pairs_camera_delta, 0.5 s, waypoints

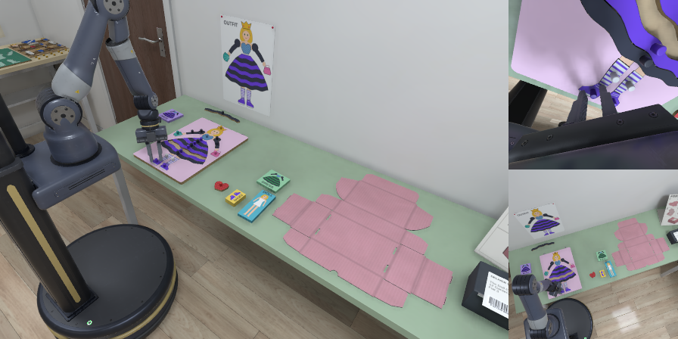R -386 -45 1239, 5 93 36, 97 -14 21, 24. Base. Camera 763, 2 -79 -61

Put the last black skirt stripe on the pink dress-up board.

position x=+15 y=-43 z=-3 rotation rx=-0.1 ry=-6.3 rz=-4.4 | base forward=+0 left=+0 turn_left=+0.0
